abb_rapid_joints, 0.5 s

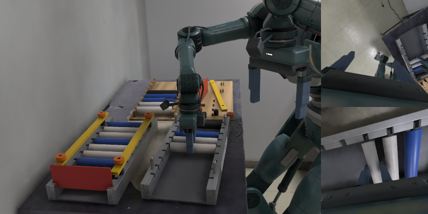R joints 85 1 -103 78 -92 75 102, 438 69 41, 0 1 -100, -41 -91 -1, 28. L joints 134 83 -107 102 -79 115 -139, 355 458 309, -1 0 -100, 35 -93 0, 110. Torso joints 329. Base. Camera 708 1145 590, -15 -93 -35, -98 19 -6
T_ROB_R: MoveAbsJ [85.2,0.5,-103.5,77.7,-91.6,75.5,102.2], vmax, fine, tool0;
T_ROB_R: g_MoveTo 28.4;
T_ROB_L: MoveAbsJ [134.1,83.0,-107.4,101.7,-78.9,114.9,-138.8], vmax, fine, tool0;
T_ROB_L: g_MoveTo 110.0;
Set_torso [328.7];
Set_base [0.0,0.0,0.0];

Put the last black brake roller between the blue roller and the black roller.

T_ROB_R: MoveAbsJ [85.7,0.7,-103.2,78.0,-91.3,75.9,102.3], vmax, fine, tool0;
T_ROB_R: g_MoveTo 43.4;
Set_base [-0.2,0.1,0.0];
